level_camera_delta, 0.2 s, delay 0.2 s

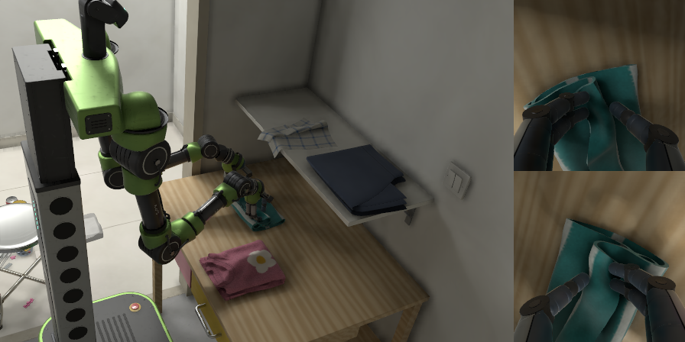R 148 1316 1588, 29 95 15, -51 29 -81, 25, tips 0 -22 145, 12 20 146, -12 20 146. L 66 1316 1757, 29 94 15, 95 -31 9, 26, tips 0 22 146, 12 -21 147, -12 -20 147. Base. Camera 2104, 6 58 81, 99 -10 0

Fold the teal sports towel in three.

R512500505501501499501t500500500i500500500m500500501 L510500506501499499500t500500500i500500500m500501500 B500500500
